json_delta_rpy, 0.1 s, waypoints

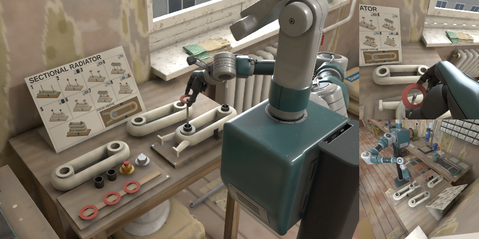R 577 -209 200, 24 37 -90, 84 -55 0, 38, tips 15 5 124, 15 72 126, 7 43 66, -10 41 60, -21 40 54. Base. Camera -289 554 941, 62 -52 -59, -65 -76 -1

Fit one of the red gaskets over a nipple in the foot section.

{"arm": {"position": {"x": -0.3, "y": -0.2, "z": -80.4}, "rotation": {"roll": 0.3, "pitch": -0.4, "yaw": 0.4}, "grip": 0.24, "thumb": {"thumb_x": 0.1, "thumb_y": 6.8, "thumb_z": 0.1}, "index": {"index_x": 0.7, "index_y": -6.3, "index_z": -1.4}, "middle": {"middle_x": 0.0, "middle_y": 0.0, "middle_z": -0.1}, "ring": {"ring_x": -0.1, "ring_y": 0.1, "ring_z": -0.3}, "little": {"little_x": 0.6, "little_y": -0.3, "little_z": 0.7}}, "base": {"forward": 0.0, "left": -0.1, "turn_left": 0.0}}
